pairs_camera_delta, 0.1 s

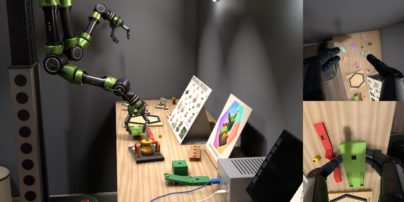R -72 147 2041, 2 97 23, -100 3 -7, 48, tips 0 -32 145, 12 33 146, -12 33 147. L -190 -408 2676, 32 83 46, 94 -24 -24, 63, tips 0 41 145, 12 -40 146, -12 -40 146. Base. Camera 650, -1 -97 -23

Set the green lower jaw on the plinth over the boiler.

R: position x=+0 y=-16 z=-3 rotation rx=+0.0 ry=-0.1 rz=+0.1 grip=-15 thumb thumb_x=+0 thumb_y=+21 thumb_z=-6 index index_x=+0 index_y=-19 index_z=-4 middle middle_x=+0 middle_y=-19 middle_z=-4 | L: position x=+0 y=+0 z=+0 rotation rx=+0.1 ry=+0.0 rz=+0.1 grip=+1 thumb thumb_x=+0 thumb_y=+0 thumb_z=+0 index index_x=+0 index_y=+0 index_z=+0 middle middle_x=+0 middle_y=-1 middle_z=+0 | base forward=+0 left=+0 turn_left=+0.0
